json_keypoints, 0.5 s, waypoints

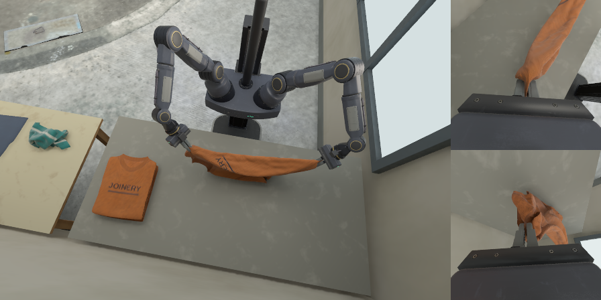R 496 -234 1055, 28 53 -80, -88 47 0, 4. L 484 386 1057, 31 -56 -77, -87 -49 0, 4. Base. Camera 893 -28 2069, -38 -2 -92, -16 99 4
{"right": {"points": [463.2, -297.6, 1151.6, 507.1, -239.6, 1055.4, 485.9, -228.5, 1055.5]}, "left": {"points": [447.5, 452.6, 1149.3, 473.9, 380.0, 1056.8, 494.7, 391.5, 1056.7]}, "base": [0.0, 0.0, 0.000]}

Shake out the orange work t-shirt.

{"right": {"points": [514.9, -292.4, 1087.2, 555.1, -240.0, 986.4, 536.1, -229.8, 986.5]}, "left": {"points": [495.6, 450.4, 1085.0, 521.6, 386.1, 986.6, 538.9, 396.1, 986.6]}, "base": [0.1, 0.0, 0.000]}
